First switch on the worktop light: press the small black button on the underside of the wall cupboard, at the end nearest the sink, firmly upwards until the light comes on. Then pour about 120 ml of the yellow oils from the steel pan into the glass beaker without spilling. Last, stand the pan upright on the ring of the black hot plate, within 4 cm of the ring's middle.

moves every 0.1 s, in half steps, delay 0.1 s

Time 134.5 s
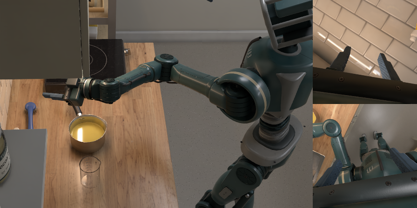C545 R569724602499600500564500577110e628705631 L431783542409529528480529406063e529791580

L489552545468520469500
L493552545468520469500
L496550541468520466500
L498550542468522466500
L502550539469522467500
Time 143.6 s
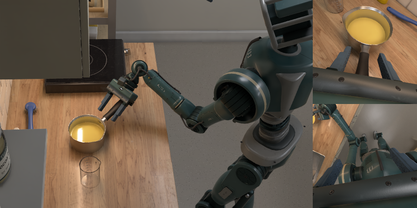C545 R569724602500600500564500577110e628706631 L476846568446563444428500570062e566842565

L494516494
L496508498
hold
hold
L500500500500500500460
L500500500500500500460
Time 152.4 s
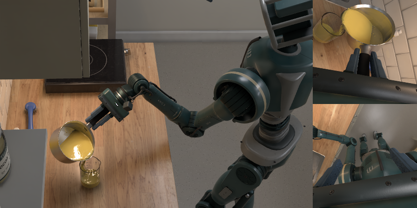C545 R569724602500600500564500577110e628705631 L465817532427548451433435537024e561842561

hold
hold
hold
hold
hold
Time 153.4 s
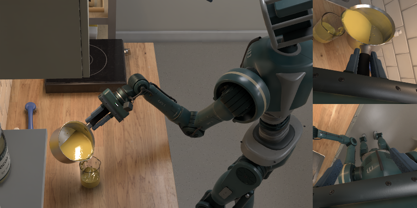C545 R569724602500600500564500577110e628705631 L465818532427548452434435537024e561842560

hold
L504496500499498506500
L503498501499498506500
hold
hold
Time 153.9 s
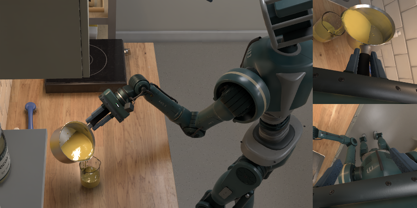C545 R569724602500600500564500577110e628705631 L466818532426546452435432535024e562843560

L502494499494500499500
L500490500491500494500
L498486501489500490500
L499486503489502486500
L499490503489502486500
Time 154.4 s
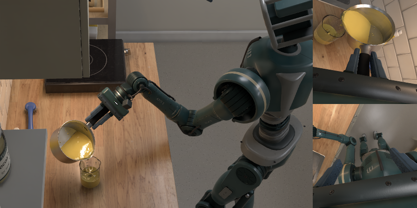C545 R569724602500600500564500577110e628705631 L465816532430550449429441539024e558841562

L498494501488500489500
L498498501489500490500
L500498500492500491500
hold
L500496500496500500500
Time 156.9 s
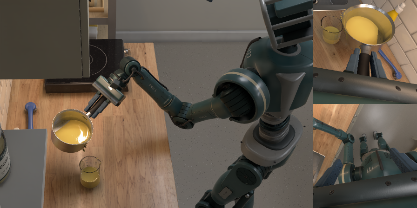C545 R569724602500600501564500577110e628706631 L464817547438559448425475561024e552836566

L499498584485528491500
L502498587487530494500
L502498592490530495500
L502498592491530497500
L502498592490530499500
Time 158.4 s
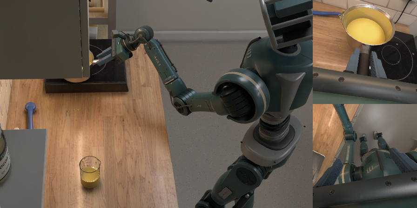C545 R569724602500600500564500577110e628706631 L466820623421562500499499600024e553828577

L507508584497526502500e478482502
L504514572497524502500
L503520556498520501500
L503524541498514501500
L502526525501508502500
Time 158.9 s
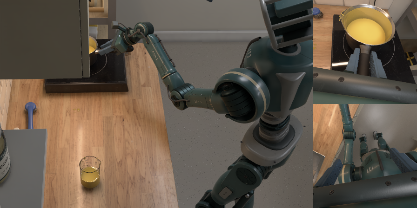C545 R569724602500600500564500577110e628705631 L467826641424564514520502598024e550824579

L503526515501506502500
L501522509501504502500
L500514507
L499508503499502503500
L501506502501502502500
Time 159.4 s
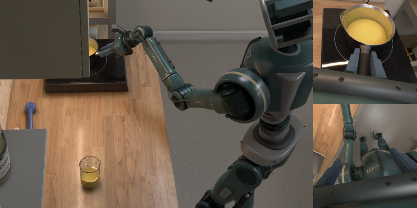C545 R569724602500600500564500577110e628705631 L467831643425563517523502597024e551825578

L503506501
hold
hold
hold
L500502500501500497538
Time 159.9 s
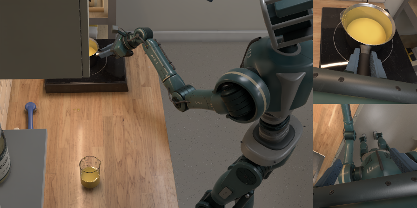C545 R569724602500600500564500577110e628705631 L468832644425563518524501597024e551826578

hold
L500500500
hold
hold
hold
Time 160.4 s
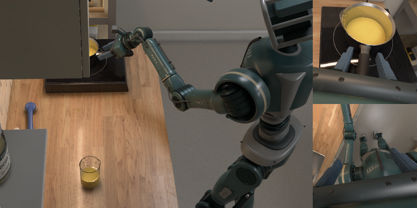C545 R569724602500600500564500577110e628705631 L468832644425564518524500597061e551825578

hold
hold
L502492499
L506478498
L512460497
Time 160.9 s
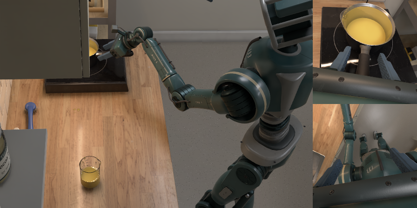C545 R569724602500600500564500577110e628705631 L468830643425564518524500597062e551825579

L520440494
L529426493e490486507
L541416490e483484504
L546422489e491486508
L546432489
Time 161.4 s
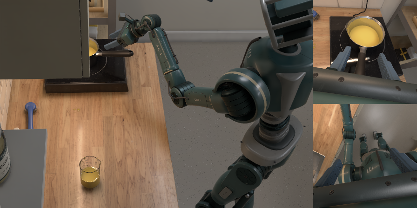C545 R569724602500600500564500577110e628706631 L477811641425564518524500597062e549822581

L540448491
L531462492
L518476495
hold
hold
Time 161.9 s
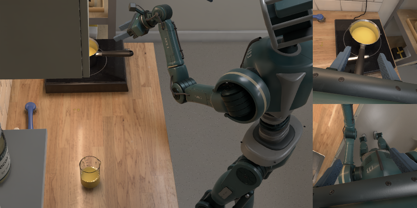C545 R569724602500600500564500577110e628706631 L484802639425564518524500597062e550820583

hold
hold
hold
hold
L498502501
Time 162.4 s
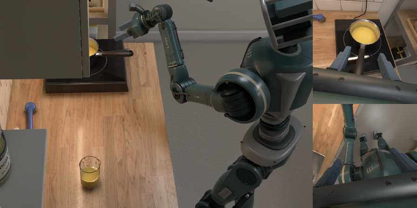C545 R569724602500600500564500577110e628706631 L484802639425564518524500597062e550820583

hold
hold
hold
hold
hold
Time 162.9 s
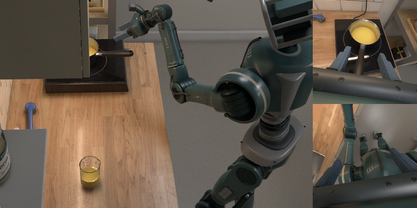C545 R569724602499600500564500577110e628706631 L484802640425564518524500597062e550820583

hold
hold
hold
hold
hold
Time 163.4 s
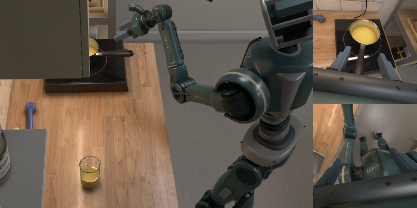C545 R569724602500600500564500577110e628706631 L484802640425564518524500597062e550820583

hold
hold
hold
hold
hold
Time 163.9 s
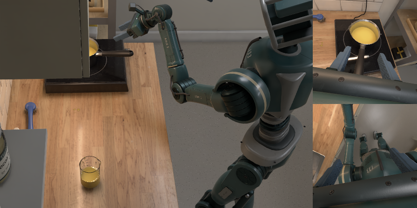C545 R569724602500600500564500577110e628706631 L484802640425564518524500597062e550820583

done
